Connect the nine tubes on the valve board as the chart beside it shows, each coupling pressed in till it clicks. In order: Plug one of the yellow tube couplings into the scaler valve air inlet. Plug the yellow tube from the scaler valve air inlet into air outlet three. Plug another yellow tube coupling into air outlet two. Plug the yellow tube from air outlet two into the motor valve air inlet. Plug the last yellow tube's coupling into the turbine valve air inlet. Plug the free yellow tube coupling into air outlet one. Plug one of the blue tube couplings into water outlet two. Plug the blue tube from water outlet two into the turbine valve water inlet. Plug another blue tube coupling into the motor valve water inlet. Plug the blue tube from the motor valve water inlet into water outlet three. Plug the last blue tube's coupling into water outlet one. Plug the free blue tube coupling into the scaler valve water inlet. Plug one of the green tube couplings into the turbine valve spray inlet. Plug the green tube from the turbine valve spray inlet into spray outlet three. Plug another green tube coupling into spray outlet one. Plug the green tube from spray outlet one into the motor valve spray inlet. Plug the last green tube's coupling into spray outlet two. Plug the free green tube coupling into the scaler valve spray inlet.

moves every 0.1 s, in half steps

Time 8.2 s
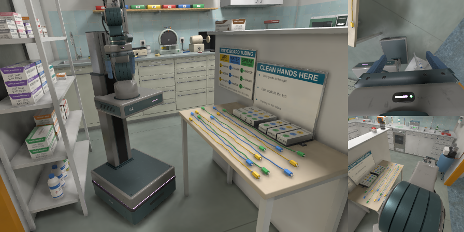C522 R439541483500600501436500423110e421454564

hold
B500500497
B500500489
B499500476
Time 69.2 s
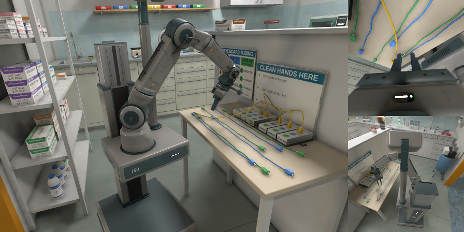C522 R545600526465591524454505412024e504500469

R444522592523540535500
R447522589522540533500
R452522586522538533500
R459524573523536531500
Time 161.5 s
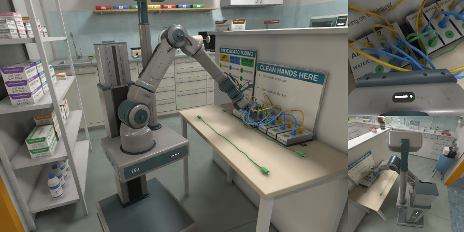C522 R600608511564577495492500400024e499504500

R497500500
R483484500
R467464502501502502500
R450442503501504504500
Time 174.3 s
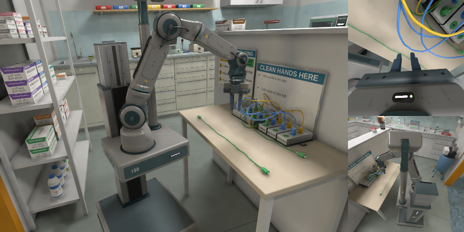C522 R568589484497599486589496455024e494493469

R567528413464456509500
R580532416462456503500
R588532417461456501500
R594534418461456501500
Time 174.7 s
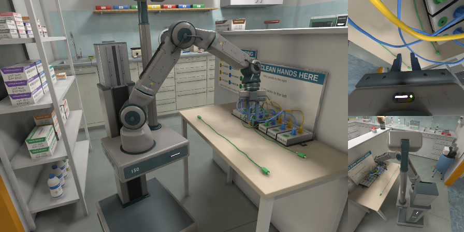C522 R584596465500592460599494487024e508502470

R594534418462456499500
R592534419462454499500
R590534426462454499500
R583534434465456496500
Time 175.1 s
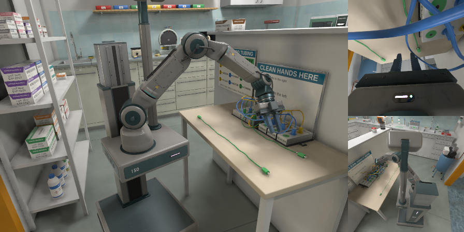C522 R603603448516578439598496521024e519512471

R566532448469462495500
R547528465475468496500
R530522483484478495500
R514514492491486494500
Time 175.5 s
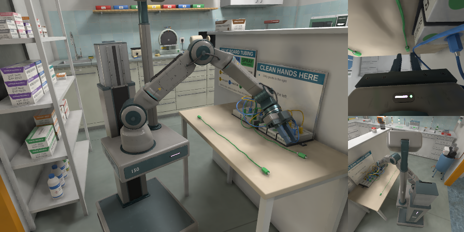C522 R614609440532566432590500543024e524518473

R504506499
hold
R500500500
hold
hold
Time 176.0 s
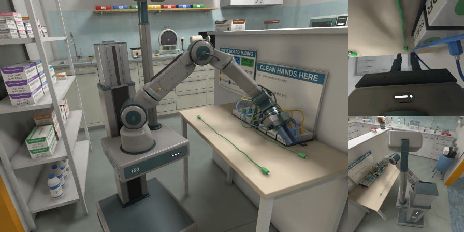C522 R615610440535564432589500545024e524519474

R505508486500498500500
R513516473500494500500
R515524464498494501500
R517528462498496501500
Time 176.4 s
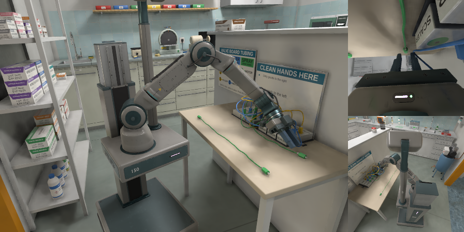C522 R616612437537564433588500548024e526520472

R517526465500498500500
R512522476
R508512487
R504508492
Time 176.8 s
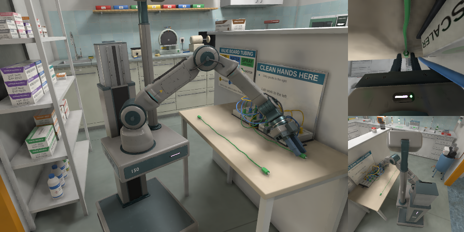C522 R620617430537564433587500549024e529524470

R502502496
hold
R500500500
R498500501500500500476
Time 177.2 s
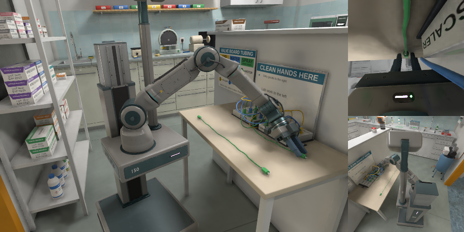C522 R620618430537564433587500549024e529525470

hold
hold
hold
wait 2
R498484501507506502500
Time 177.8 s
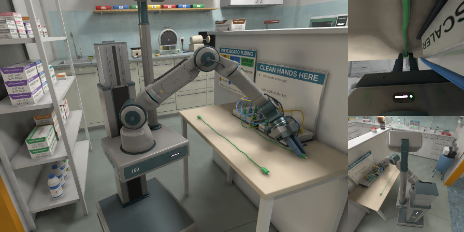C522 R620617430537564433587500549016e529524470

R494468502515512506500
R488458507523518508500
R478460511529524509500
R470466520535530507500
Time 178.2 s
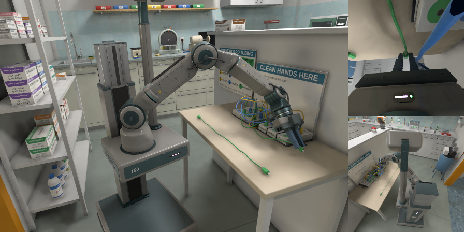C522 R616609432524577441594498535016e527521464

R463472525539534506500
R459476528544534505500
R458480531545534507500
R458480531544536505500
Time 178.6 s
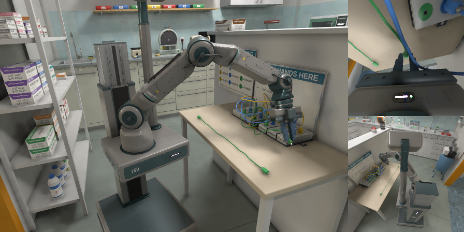C522 R608604438508593463599495509016e522516456

R459480533544536505500
R461480534544536502500
R467482537544536499500
R477486539544536495500
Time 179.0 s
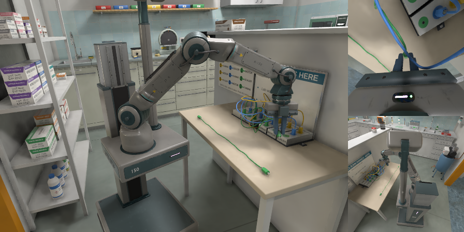C522 R601600446502600493598497481016e517512448

R485490541543534491500
R492494543542534486500
R499494546541536482500
R503494548540536480500
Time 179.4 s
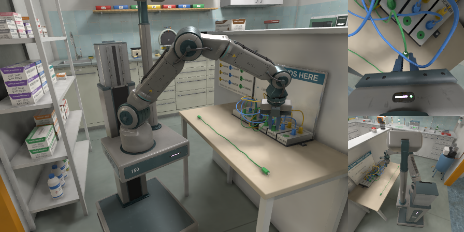C522 R599599454512598518591496459016e511508442

R505494546537536480500
R508498544536534481500
R515500544533530481500
R526506545530526483500
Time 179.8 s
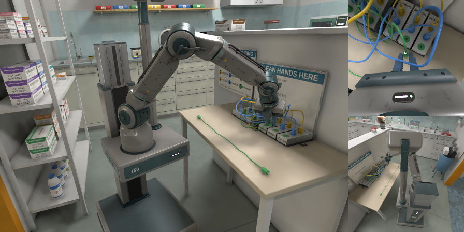C522 R602598465534586538576498435016e505505437

R536510545524522485500
R542514543516516488500
R542514536510512490500
R530512527507508492500
